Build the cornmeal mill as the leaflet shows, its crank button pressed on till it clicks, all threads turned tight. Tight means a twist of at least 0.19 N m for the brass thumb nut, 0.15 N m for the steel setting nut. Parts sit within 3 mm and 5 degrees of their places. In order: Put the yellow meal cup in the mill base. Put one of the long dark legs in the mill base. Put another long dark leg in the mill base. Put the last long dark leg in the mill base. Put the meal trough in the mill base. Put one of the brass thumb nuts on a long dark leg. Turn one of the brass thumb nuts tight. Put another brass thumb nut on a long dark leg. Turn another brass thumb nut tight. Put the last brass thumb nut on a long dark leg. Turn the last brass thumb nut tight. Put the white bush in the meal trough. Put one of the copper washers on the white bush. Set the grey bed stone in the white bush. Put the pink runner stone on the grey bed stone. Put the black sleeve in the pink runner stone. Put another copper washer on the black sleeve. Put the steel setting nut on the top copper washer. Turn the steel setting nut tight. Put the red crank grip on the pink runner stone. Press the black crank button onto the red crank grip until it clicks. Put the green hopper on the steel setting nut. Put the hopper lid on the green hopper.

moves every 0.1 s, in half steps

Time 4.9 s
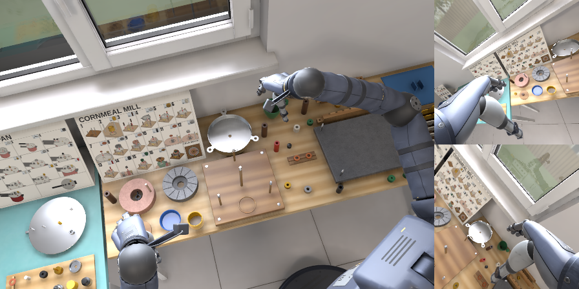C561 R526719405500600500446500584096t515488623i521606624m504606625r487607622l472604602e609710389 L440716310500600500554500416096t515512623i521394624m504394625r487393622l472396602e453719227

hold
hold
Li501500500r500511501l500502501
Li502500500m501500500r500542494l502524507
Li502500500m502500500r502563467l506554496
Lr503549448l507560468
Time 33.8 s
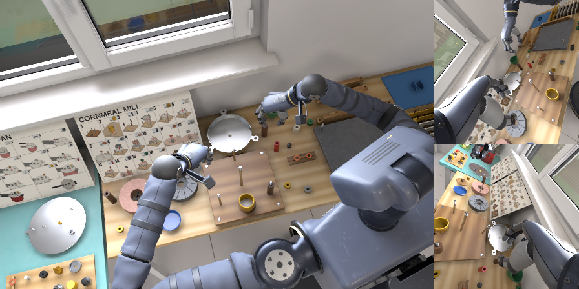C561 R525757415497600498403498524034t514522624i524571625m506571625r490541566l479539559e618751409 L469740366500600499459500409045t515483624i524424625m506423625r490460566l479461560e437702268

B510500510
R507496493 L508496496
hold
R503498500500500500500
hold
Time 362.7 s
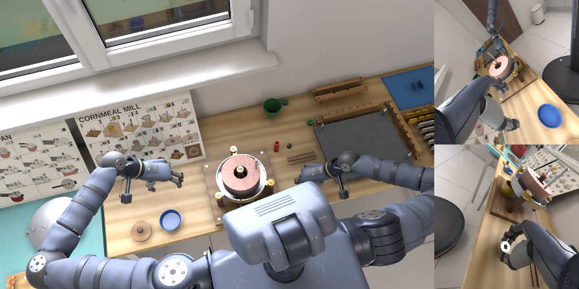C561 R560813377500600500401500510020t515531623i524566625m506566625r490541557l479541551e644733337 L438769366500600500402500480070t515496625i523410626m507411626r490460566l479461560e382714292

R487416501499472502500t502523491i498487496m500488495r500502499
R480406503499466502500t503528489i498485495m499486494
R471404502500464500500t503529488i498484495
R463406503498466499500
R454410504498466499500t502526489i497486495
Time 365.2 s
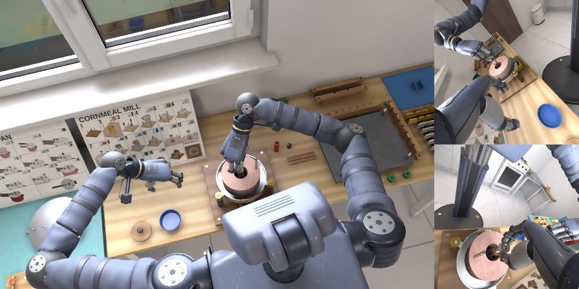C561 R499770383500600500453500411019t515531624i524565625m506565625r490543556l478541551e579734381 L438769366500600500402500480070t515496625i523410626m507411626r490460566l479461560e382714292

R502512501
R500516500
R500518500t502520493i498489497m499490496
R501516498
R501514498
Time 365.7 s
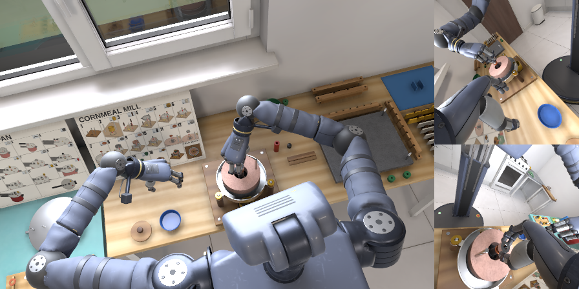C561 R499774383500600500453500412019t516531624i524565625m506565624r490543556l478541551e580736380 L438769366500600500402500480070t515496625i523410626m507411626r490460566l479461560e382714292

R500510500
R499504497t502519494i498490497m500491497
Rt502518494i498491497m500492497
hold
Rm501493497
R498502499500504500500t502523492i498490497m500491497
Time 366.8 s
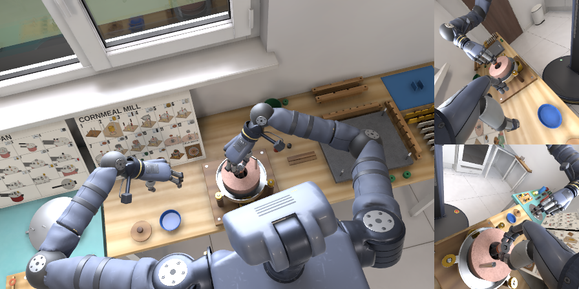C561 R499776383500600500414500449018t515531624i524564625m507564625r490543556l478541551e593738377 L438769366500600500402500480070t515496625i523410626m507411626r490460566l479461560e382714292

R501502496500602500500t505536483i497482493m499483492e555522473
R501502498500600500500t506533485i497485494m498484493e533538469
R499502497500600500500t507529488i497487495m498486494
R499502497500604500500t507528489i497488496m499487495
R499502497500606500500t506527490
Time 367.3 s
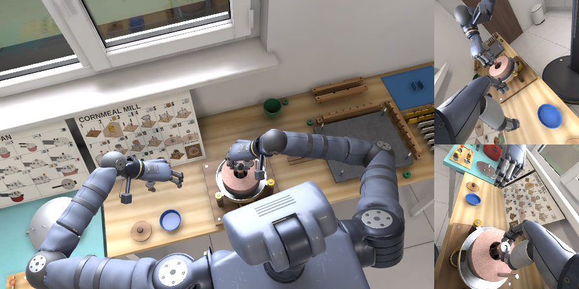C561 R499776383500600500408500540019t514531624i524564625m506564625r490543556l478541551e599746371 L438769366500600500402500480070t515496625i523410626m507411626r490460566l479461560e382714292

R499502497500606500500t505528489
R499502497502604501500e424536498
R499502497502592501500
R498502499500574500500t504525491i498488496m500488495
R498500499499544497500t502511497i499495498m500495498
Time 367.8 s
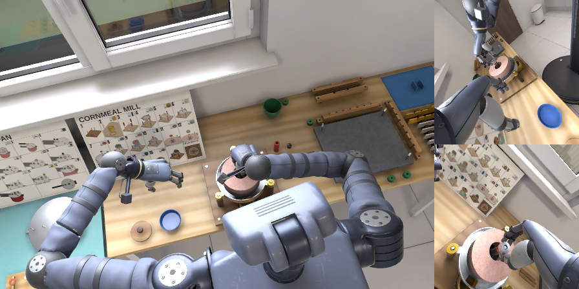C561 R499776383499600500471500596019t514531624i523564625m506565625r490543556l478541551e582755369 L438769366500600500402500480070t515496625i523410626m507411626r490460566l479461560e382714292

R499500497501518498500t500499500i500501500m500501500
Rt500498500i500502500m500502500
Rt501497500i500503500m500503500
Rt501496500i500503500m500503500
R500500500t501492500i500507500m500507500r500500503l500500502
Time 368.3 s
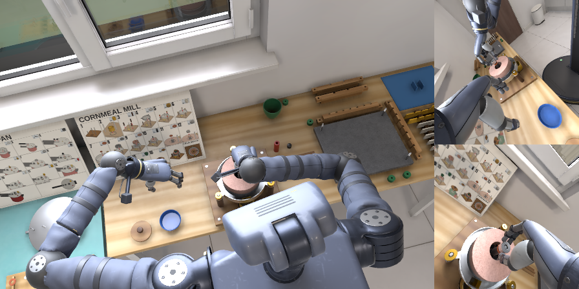C561 R499776382500600500479500598027t515527624i524568625m506569625r490543556l478541551e579756369 L438769366500600500402500480070t515496625i523410626m507411626r490460566l479461560e382714292

Rr500499504l500499503
Ri500502500m500502500r500497504l501498506
Rr500498505
R502500501500498500500i500499500r500499505l500500503
R502500501500480500500r500501503l500500502
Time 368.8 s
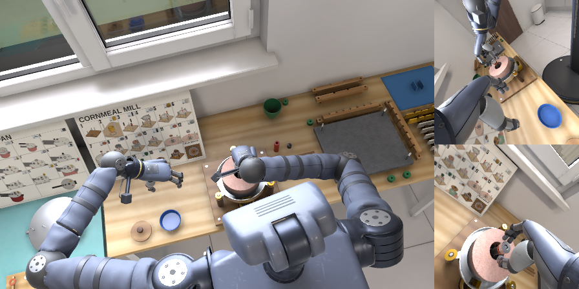C561 R499776382500600500478500598037t515521624i524573625m506573625r490540563l479540557e579756369 L438769366500600500402500480070t515496625i523410626m507411626r490460566l479461560e382714292

R500500500500456500500r500500502l500500502e548480509
R502500501498430499500r500500502
R504500501498410499500
R504500501499402502500
R501500503499400502500
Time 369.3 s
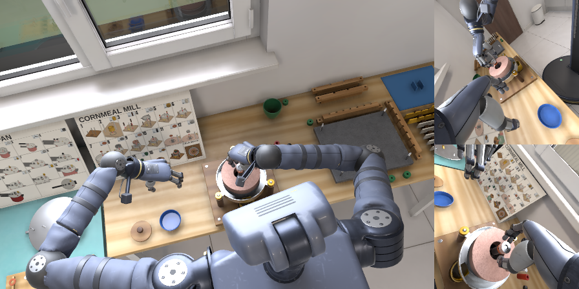C561 R499776382501600500422501562037t515520624i524573625m506573625r490540566l479540559e596748371 L438769366500600500402500480070t515496625i523410626m507411626r490460566l479461560e382714292

R499498502499400502500
R499498502499402502500
R501498503499402502500
R501498503497400501500
R499500502497400501500
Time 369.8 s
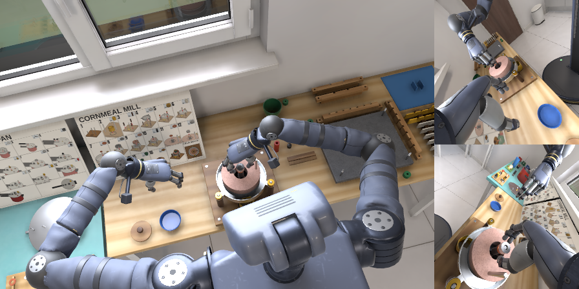C561 R499776383501600501403501474037t515520624i524573625m506573625r490540566l479540559e598739375 L438769366500600500402500480070t515496625i523410626m507411626r490460566l479461560e382714292

R497500501497400501500
R497498501499400502500
R498500499500400500500
R498500499500400500500
R498500499501400498500e410458518
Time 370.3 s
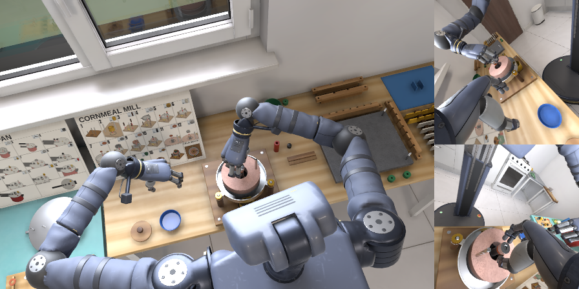C561 R499776383499600500464499407037t515520624i524573625m506573625r490540566l479540559e577735381 L438769366500600500402500480070t515496625i523410626m507411626r490460566l479461560e382714292

R498500499501400498500e414432520
R497498501501402498500t500501500i500499500m500498500e422416514
R500498500500416500500t500510500i500491500m500490500e431426509
R500500500500432500500t500511500i500489500m500489500e449446500
R502500501500460500500t500502500i499500500m500499500
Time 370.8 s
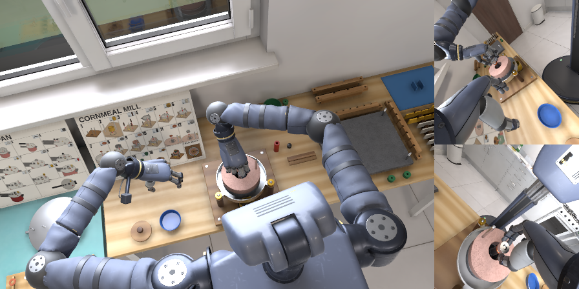C561 R498776383500600499545500411023t515527624i524566625m506565625r490540566l479540559e558717384 L437769366500600500402500480070t515496625i523410626m507411626r490460566l479461560e382714292

R502500501t501513496i499495498m500496497r500500498l500500499
R502500501500502500500t503528489i498487495m500489494r500500497l500500497
R500500500500508500500t503526490i499487496r500500497l501500497
R502500501500526500500t503523492i499489497m500490496r500500497
R503500499502546501500t504524491i498487496m499489496r500500497l501501498
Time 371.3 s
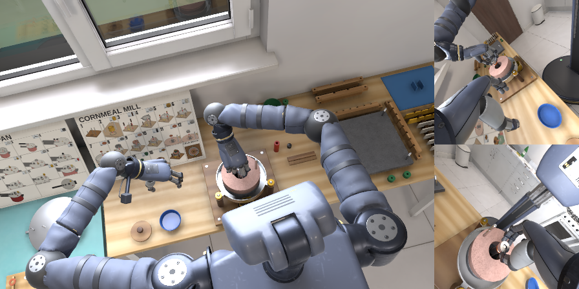C561 R498776383500600499542499409020t514530623i524566624m507564624r490540563l479540556e558717384 L437769366500600500402500480070t515496625i523410626m507411626r490460566l479461560e382714292

R503500499502570501500t504526490i498486496m499488495r500500497l500500498e557506508
R503500499500588500500t505531487i497485495m499486494r500500497l500500498
R504500500498596499500t506534484i497483494m500486494r500500497l500500498
R504500500500598500500t507536482i497482493m500485493l500501498
R503500497500600500500r500501498l500501498
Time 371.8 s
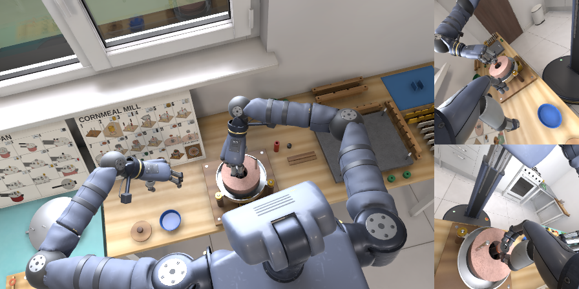C561 R498776384501600500465500406018t514531623i524565624m506563624r490540558l479540553e578720385 L437770366500600500402500480070t515496625i523410626m507411626r490460566l479461560e382714292

R503500497499600502500t507535483
R504500495499598502500e586490487
R502500494500598500500r499501499l500501499
R502500494500588500500
R500500494499576502500
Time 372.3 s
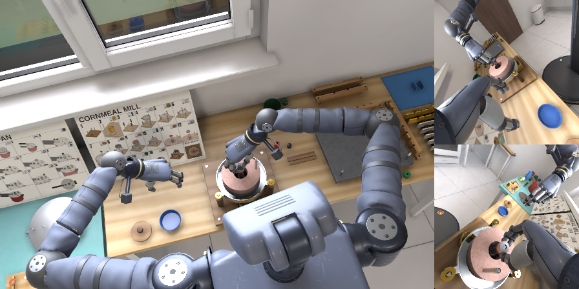C561 R499776384500600500405500470018t513531623i524565624m506563624r490541556l478542551e598717381 L438769366500600500402500480070t515496625i523410626m507411626r490460566l479461560e382714292

R500500494500570500500t509534484r500502499e520470497
R500500494500568500500
R498500493500570500500
R499500491500572500500
R496500492500580500500
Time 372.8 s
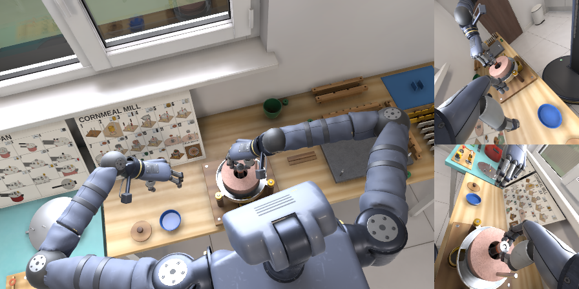C561 R499776383500600500406500535018t514531623i524565624m506563624r490543556l478542551e602716381 L438769366500600500402500480070t515496625i523410626m507411626r490460566l479461560e382714292

R496500492500590500500e459534508
R495500492500596500500
R494500493500596500500
R493500495500582500500e422528510
R493500495500562500500t506526489i498486495m499489495e434520506
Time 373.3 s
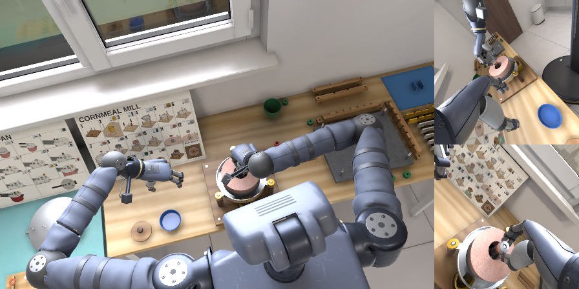C561 R500776383500600500464500593018t514531623i524565624m506563624r490543556l478542551e587725383 L438769366500600500402500480070t515496625i523410626m507411626r490460566l479461560e382714292

R492498497500536500500t502510498i499495499m500496499e459514502
Rt500499500i500501500m500501500e480502501
R494500498t501498500i500502500m501502500
Rt501498500i500504500m500503500
Rt501497500i500504500m500504500
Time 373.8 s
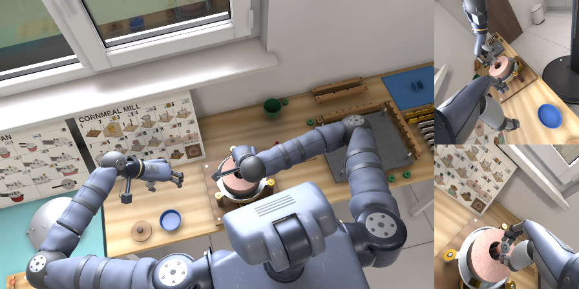C561 R499776383500600500479500598024t514528623i524568625m506566624r490543556l478542551e582726383 L438769366500600500402500480070t515496625i523410626m507411626r490460566l479461560e382714292

Rt501492500i500506500m500507500r500498504l500498504
Rt501493501i500503501m500508501r500499504l500499503
Rt501496501m500504501r500498507l501498505
Rr500499504l500500503
Rm500499500r500500503l500500503
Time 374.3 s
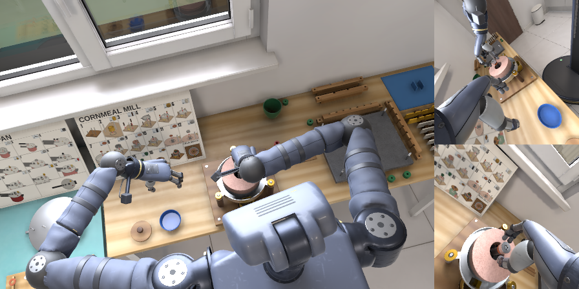C561 R499776382500600500479500598038t515520624i524573626m506574625r490541562l478540556e581726383 L438769366500600500402500480070t515496625i523410626m507411626r490460566l479461560e382714292

Rr500500502l500500502
Rr500500502
Rr500500502l500500501
Rr500500502l501500501
R500500500500496500500i500501500
R500500500500474500500
R502500501500450500500l500499501
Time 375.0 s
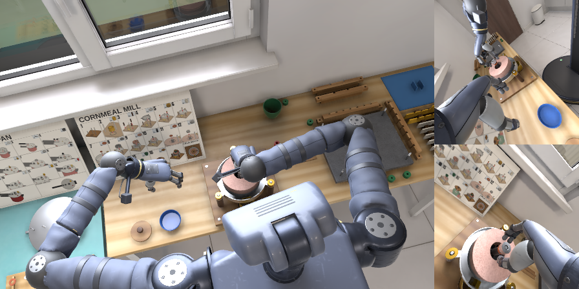C561 R498776382500600500471500596038t515521624i524573626m506573625r490541566l479540559e583725383 L437769366500600500402500480070t515496625i523410626m507411626r490460566l479461560e382714292

R504500501500426500500
R504500500500408500500e578464490
R503498499500402500500
R502498501499404502500e550448493
R499500502499414502500e526442499
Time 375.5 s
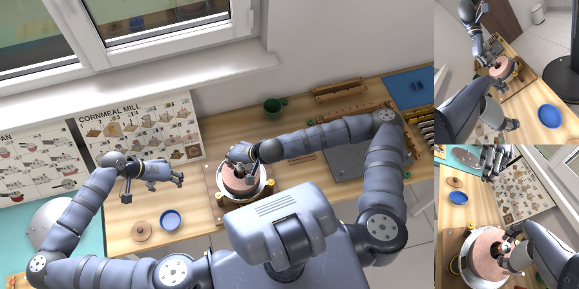C561 R499776382501600500410501544038t515521624i524573626m506573625r490541566l479539560e600716381 L438769366500600500402500480070t515496625i523410626m507411626r490460566l479461560e382714292

R499498504499428502500
R501498503497434501500
R501500503497434501500
R499500502499434502500
R498500499499430502500e480554501
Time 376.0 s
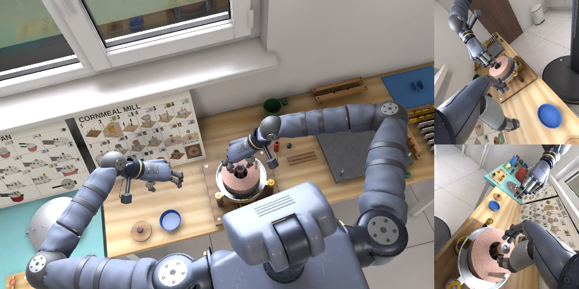C561 R499776383500600500402500481038t515521624i524573626m506573625r490541566l479539560e599710382 L438769366500600500402500480070t515496625i523410626m507411626r490460566l479461560e382714292

R500500500500420500500e463566503
R500500500500408500500
R497500501500400500500
R497500501500398500500
R498500499500398500500e403498509
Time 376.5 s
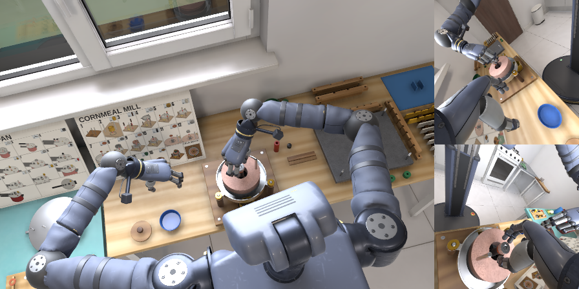C561 R499776383499600500451499413038t515521624i524573626m506573625r490541566l479539560e582721384 L438769366500600500402500480070t515496625i523410626m507411626r490460566l479461560e382714292

R500500500503402499500t500504500i500496500m500497500
R500500500503416499500t500511500i500488500m500488500
R500500500501432498500t501509498i499495499m500496499r500500499l500500499e439486497
R501500503501462498500t500501500i499497500m500499500r500499500l501500500
Rt500503499i500497499m500499499
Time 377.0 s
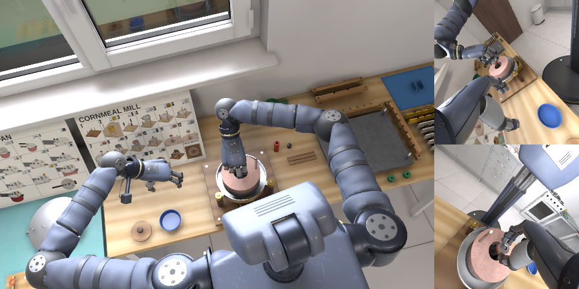C561 R499776383499600499516499401025t516527624i523567625m506567625r490540566l479539559e564719384 L438770366500600500402500480070t515496625i523410626m507411626r490460566l479461560e382714292

R500500500503502499500t501519495i499488497m500490497r500500498l500500499
R500500500503508499500t503534486i498481493m499482493r500500497l500500497
R502500501500526500500t505540480i497478492m499482492r500500497
R502500501500548500500r500500497l501501497
R503500499500572500500t504533485i496482493m500486494r500500497e570502502
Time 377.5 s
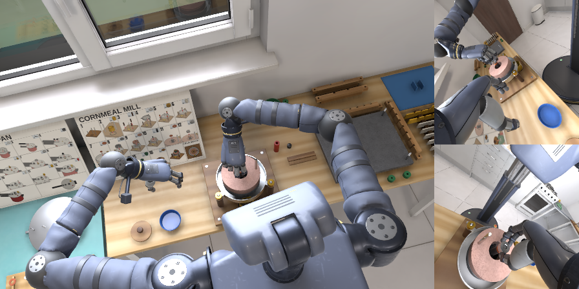C561 R498776383500600500497500400017t515531623i526564625m505563624r490540563l479539556e569720385 L437769366500600500402500480070t515496625i523410626m507411626r490460566l479461560e382714292

R503500497500590500500t504526490i495485495m501489496r500500497l501501498
R503500497500596500500i495484495r500500497l500500498
R501500498500598500500t506527489m500488495l500500498
R501500498500598500500i497484495r500501497l500500498e583486488
R501500496502598501500t506524491i497486495m500490496l500501498
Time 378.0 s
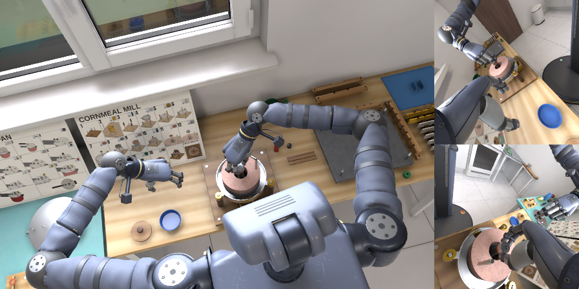C561 R499776383500600500420500439018t514530624i524564626m505563624r490540558l479540553e592719383 L438769366500600500402500480070t515496625i523410626m507411626r490460566l479461560e382714292

R501500496502590501500t505522492i497487495m500491496
R501500496500578500500t505521493m500492497r499501499l500501499
R500500496500572500500i498487496l500501499e528488493
R500500496500570500500t505524491i498486495m500490496r500501499
R500500496500570500500t506528489i498484494m500489495r500502499
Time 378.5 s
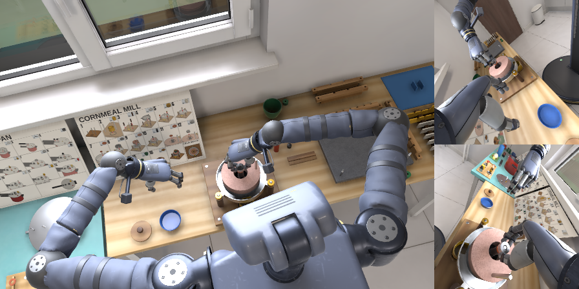C561 R499776383500600499401500510019t515530624i524564625m505563624r490542556l478542551e602715381 L438769366500600500402500480070t515496625i523410626m507411626r490460566l479461560e382714292

R500502496501574498500t506529489
R500500496503584499500t506530488i497483494m501487495
R498500495502592501500
R498500495502598501500
R497500497501598498500t507528488i496484494m499488494
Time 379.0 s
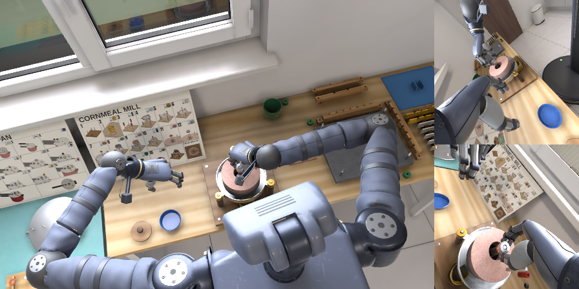C561 R499776383499600500439500579018t514530624i525564625m506563625r490543556l478542551e594724381 L438769366500600500402500480070t515496625i523410626m507411626r490460566l479461560e382714292

R495500496501598498500t507527490m499488495e403532509
R495500496501592498500t506526490i497485495m500489495
R495500496501578498500e416508503
R496500499501556498500t503516495i498490497m500493497e436482506
R496500499501528498500t501503500i499498500m499498500
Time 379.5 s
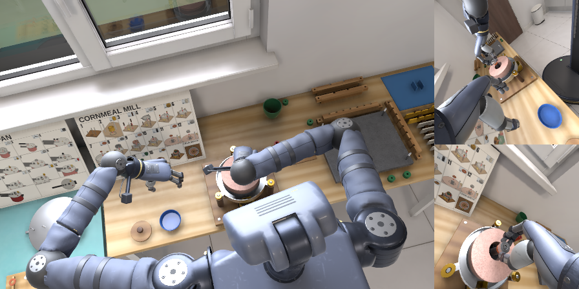C561 R499776383499600500510500600019t515530624i525564625m506563624r490543556l478542551e573728383 L438769366500600500402500481070t515496625i523410626m507411626r490460566l479461560e382714292

Rt500499500i499501500m499501500
Rt501498500i499503500m500502500
Rt501497500i500503500m500503500
Rt501494500i500506500m500506500r500499501l500499501
Rt500493500i500506500m501508500r500499502
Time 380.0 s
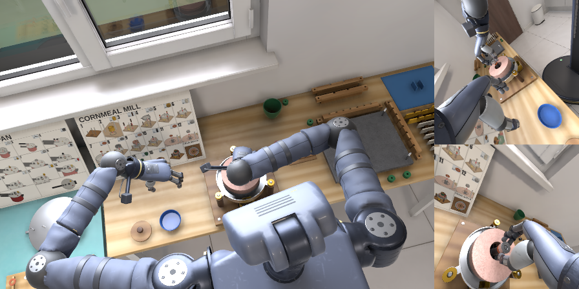C561 R499776383500600500513500599028t515525624i524569626m505568625r490543556l478541551e572728383 L438769366500600500402500480070t515496625i523410626m507411626r490460566l479461560e382714292

Rm501505500r500498506l500499504
Rr500499504
Rl501499506
Rr500498503
Rr500498503l501499504
